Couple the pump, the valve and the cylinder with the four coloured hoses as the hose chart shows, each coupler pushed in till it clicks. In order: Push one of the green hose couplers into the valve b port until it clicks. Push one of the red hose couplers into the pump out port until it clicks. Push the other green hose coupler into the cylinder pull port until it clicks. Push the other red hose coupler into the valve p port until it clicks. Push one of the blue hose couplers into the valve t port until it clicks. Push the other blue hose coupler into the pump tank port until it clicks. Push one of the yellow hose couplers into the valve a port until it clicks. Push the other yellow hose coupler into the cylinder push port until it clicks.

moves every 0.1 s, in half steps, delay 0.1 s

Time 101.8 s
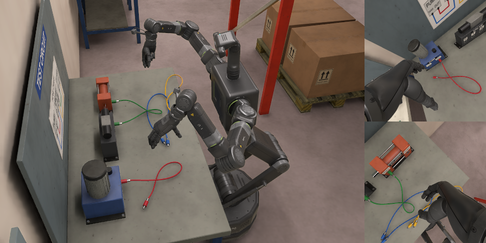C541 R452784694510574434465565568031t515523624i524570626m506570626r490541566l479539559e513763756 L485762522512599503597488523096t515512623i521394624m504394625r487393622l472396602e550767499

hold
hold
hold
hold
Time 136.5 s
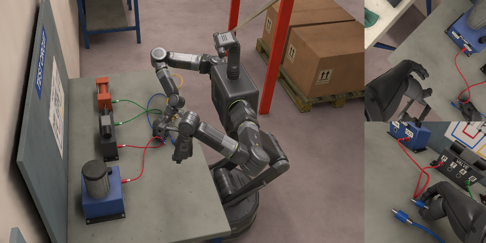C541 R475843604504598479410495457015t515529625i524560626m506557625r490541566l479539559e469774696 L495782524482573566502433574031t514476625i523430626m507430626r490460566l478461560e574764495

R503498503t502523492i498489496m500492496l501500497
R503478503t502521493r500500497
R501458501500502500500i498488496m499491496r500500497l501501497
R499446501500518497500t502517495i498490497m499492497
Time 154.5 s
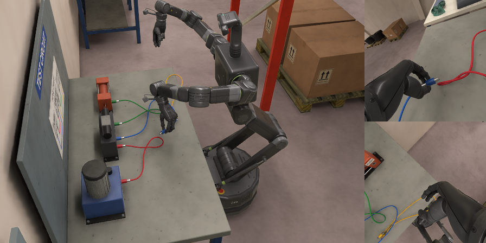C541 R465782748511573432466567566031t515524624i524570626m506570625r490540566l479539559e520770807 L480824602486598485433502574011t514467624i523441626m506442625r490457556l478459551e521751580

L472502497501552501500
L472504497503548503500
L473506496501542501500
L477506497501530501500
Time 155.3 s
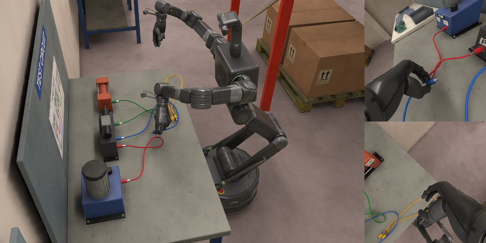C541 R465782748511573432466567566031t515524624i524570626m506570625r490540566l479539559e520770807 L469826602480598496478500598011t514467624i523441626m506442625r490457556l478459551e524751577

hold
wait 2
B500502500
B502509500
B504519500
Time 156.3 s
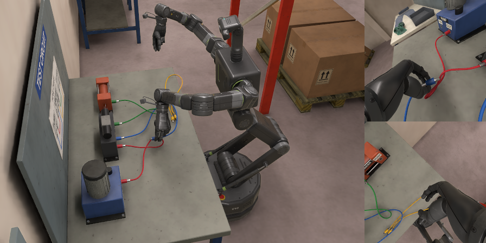C541 R465782733511573432466567566031t515524624i524570626m506570625r490540566l479539559e519770794 L470826586480598495478500598011t514467624i523441626m506442625r490457556l478459551e525751564

B513559499
B513563500
L501498499 B513564500
B513565500
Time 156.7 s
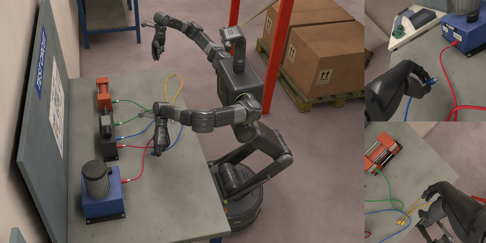C541 R465782706511573432466567566031t515524624i524570626m506570625r490540566l479539559e520770768 L470826559480598495478500598011t514467624i523441626m506442625r490457556l478459551e524751538

B514564499
Lt502478492i498513495m500508496l500499500 B513562499
B512557499
B511553500
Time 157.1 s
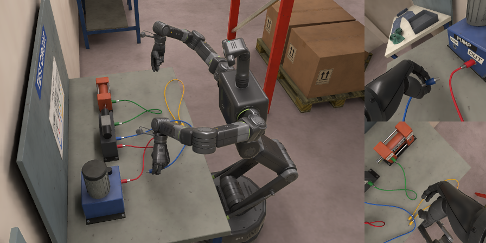C541 R466782678511573432466567566031t515524624i524570626m506570625r490540566l479539559e521770740 L470826531480598496478500598011t514467624i524441626m506442625r490457556l478458551e524751510

Lt502481494i498511496m499506497 B510545500
Lt501485495i499510497m499505498 B508537500
B506528500
B503518500
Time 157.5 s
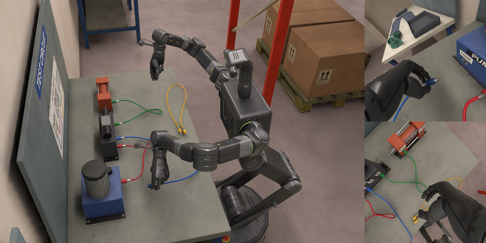C541 R466782658511573432466567566031t515524624i524570626m506570625r490540566l479539559e521770719 L470827511480598496478500598011t514468624i525441626m506442625r490457556l478458551e524751489

Lt502484495i498509497 B501508500
hold
hold
hold
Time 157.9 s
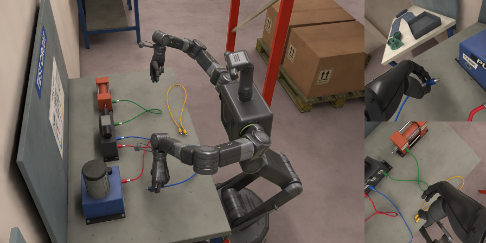C541 R467782655511573432466567566031t515524624i524570626m506570625r490540566l479539559e522770714 L470826509480598496479500598011t513468624i525441626m506441625r490457556l478458551e525751484

hold
hold
Lt503484496
hold
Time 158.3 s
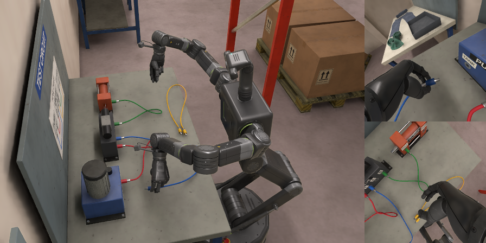C541 R466782655511573432466567566031t515524624i524570626m506570625r490540566l479539559e521770714 L470826509480598496478500598011t514468624i525441626m506441625r490457556l478458551e525751484

hold
hold
hold
L491504494500498500500
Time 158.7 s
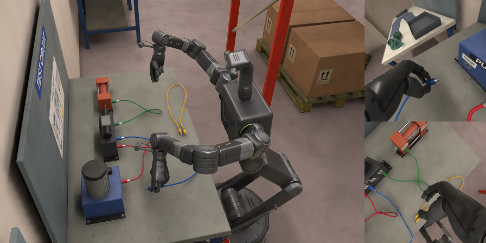C541 R466782656511572432466567566031t515524624i524570626m506570625r490540566l479539559e522770714 L470826509480598495478500598011t514468625i525441626m506442625r490457556l478458551e525751484

L479512490500496500500
L465518488500492503500t504484495m499506497
L456522485500490503500
L449524481500488503500t504483494i498510496m500507496
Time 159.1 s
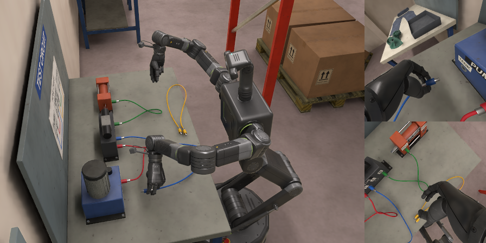C541 R466782655511573432466567566031t515524624i524570626m506570625r490540566l479539559e522770714 L466829507480598495475500597011t514468625i525441626m506442625r490457556l478458551e522753486

L447522482499488501500t503481493i497511496
L453514485499490501500t503479492i497512495m500508496
L459506488t503478492i497513495
L469500492m499508496
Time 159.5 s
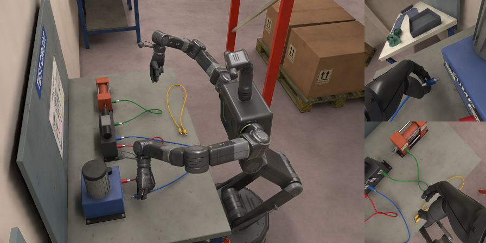C541 R466782655511573432466567566031t515524624i524570626m506570625r490540566l479539559e522770714 L453834504480598492467500594011t515467624i524441626m506442625r490457556l478458551e517759492

L479498493501500501500
L490498496t503481494i497511496m499507497
Lt503485495i498510497m500505498
hold
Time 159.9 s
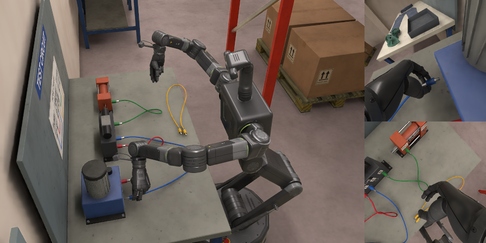C541 R466782655511573432466567566031t515524624i524570626m506570625r490540566l479539559e522770714 L449834503479598493467500594011t515467624i525441626m506442625r490457556l478458551e515761494

hold
L497498500t502484495
L493496501
L493496501
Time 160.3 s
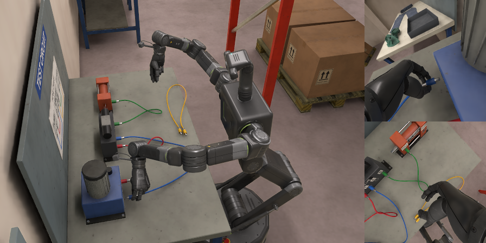C541 R466782655511573432466567566031t515524624i524570626m506570625r490540566l479539559e522770714 L448834503479598493467500594011t515468625i525441626m506442625r490457556l478458551e514761494

L493496499
L494498497
L493498496
L490498496
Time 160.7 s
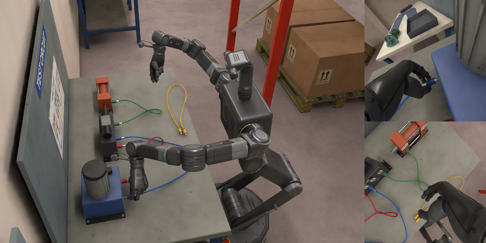C541 R466782655511573432466567566031t515524624i524570626m506570625r490540566l479539559e522770714 L446834503479598493467500594011t515468625i525441626m506442625r490457556l478458551e513762496

L491498497
L496498499t502483494i497511496m499506497
Lt503481494i497512496m499507497
L499498499t503479492i497513495m499508496
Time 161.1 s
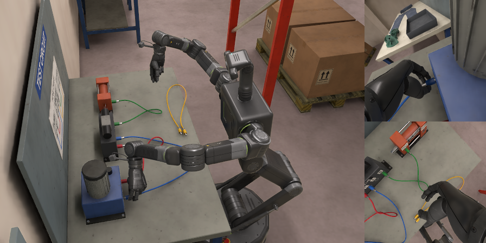C541 R466782655511573432466567566031t515524624i524570626m506570625r490540566l479539559e522770714 L445834502479598493467500594011t515467624i525441626m506442625r490457556l478458551e513762497

Lt503478492i497514495
Lt504474490i496516494m500510495
L497500494499508504500t506462481i495522490m500516491r500500501
L493500493499514507500t507459478i494524489m499518490
L487500496t507458477i493525488m498519489
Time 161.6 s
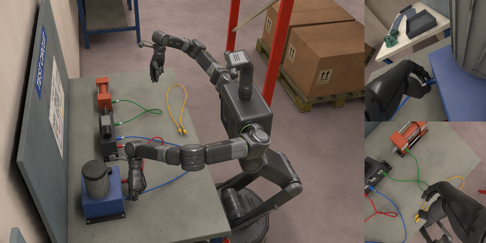C541 R466782655511573432466567566031t515524624i524570626m506570625r490540566l479539559e522770714 L445834502479597493468500595010t515467624i526441626m507442624r490457556l478458551e513762496

L480500506i490523489m495520489r500500499
L475500509
L470502507
L469504509
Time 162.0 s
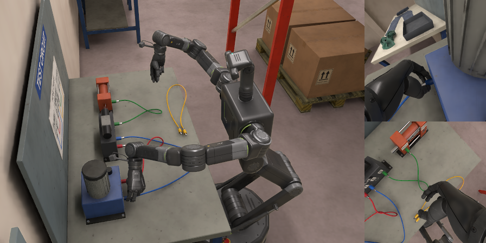C541 R467781655511573432466567566031t515524624i524570626m506570625r490540566l479539559e521770714 L443834502477597493471500596009t514466624i526441626m507442625r490457556l478458551e513763497

L470504510
L470506510
L473506507
L479504507501506504500
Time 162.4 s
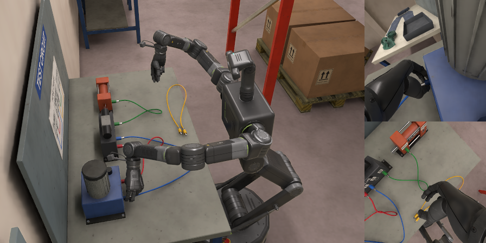C541 R468781655511573432466567566031t515524624i524570626m506570625r490540566l479539559e521770714 L442834502478597492470501595009t512465623i526440626m506441625r490457556l478458551e511764499

L487504504
L492502503500504506500
L497502500500504506500
L503500500
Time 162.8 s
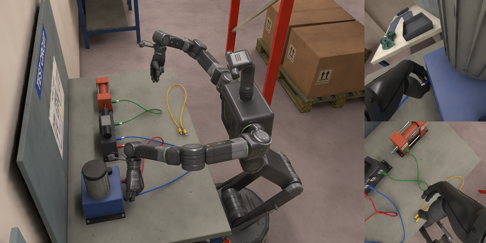C541 R467782655511573432466567566031t515524624i524570626m506570625r490540566l479539559e521770714 L442834502476597492471501596009t513465623i526440626m506441625r490457556l478458551e512763498

L507500499501504504500
hold
Lt507459477m498519489
hold
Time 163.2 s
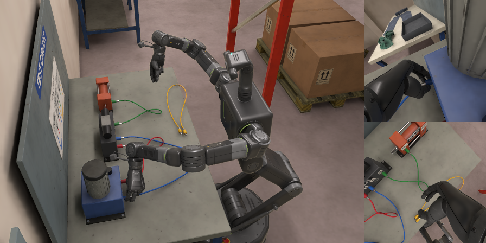C541 R466782656511573432466567566031t515524624i524570626m506570625r490540566l479539559e522770714 L442834502474596493473500596009t514465624i527440626m507442625r490457556l478458551e513762495

hold
R507512496506490503500 Lt503477491i496513495m499510495
R511526494511480506500 L504498499500500500500t499500500i499500500m499500500
R514536494516470510500 Lt500501500i500499500m500499500
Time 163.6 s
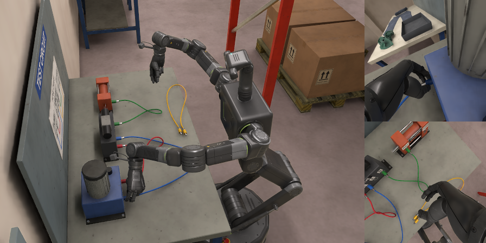C541 R467784655513574435462565566031t515524624i524570626m506570625r490540566l479539559e522771714 L442834501474596493473500596010t514466624i527440626m507441625r490457556l478458551e514762495

R515540493519460513500 Lt500501500i500499500m500499500
R517542491520454517500 Lt500501500i500498500m500498500
R517540491520452520500 L504496499t500502500i500498500m500498500
R515538493519452521500 L511480500t500507500i499492499m500492500r500502504l500502503
